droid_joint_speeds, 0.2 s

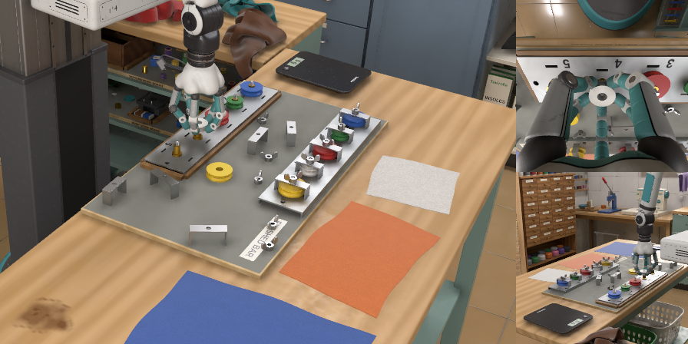R joints 7 30 135 0 15 -51, 412 -45 65, 0 0 -100, 72 69 0, 36, tips 0 -26 147, 24 -8 146, 15 21 146, -16 21 146, -24 -8 146. Torso joints 806. Camera 1429 -1388 997, -45 72 -53, 82 57 7

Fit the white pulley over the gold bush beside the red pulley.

[-0.02, -0.01, 0.02, 0.00, -0.02, 0.03, 0.87, 0.000, 0.000, 0.000, 0.000, 0.000, 0.000, 0.000, 0.000, 0.000, 0.000, 0.000, 0.000, 0.000, 0.000, 0.000, 0.000]
